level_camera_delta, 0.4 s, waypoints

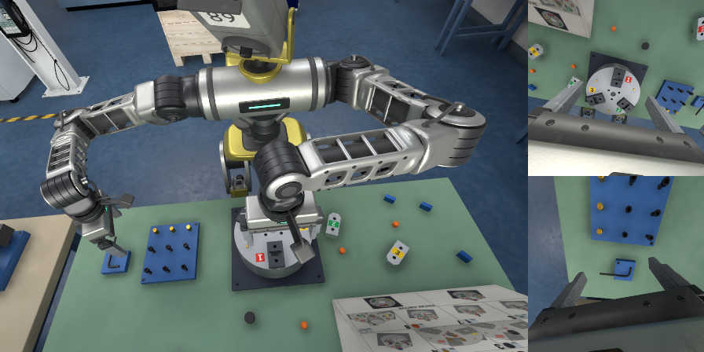R -414 625 285, 0 100 1, 40 1 -91, 110. L 6 486 208, 0 100 0, -100 0 -9, 110. Base. Camera 757, -5 81 58, 100 6 0

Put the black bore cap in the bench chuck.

R515494491500500500500 L518496507500494500500 B500500500
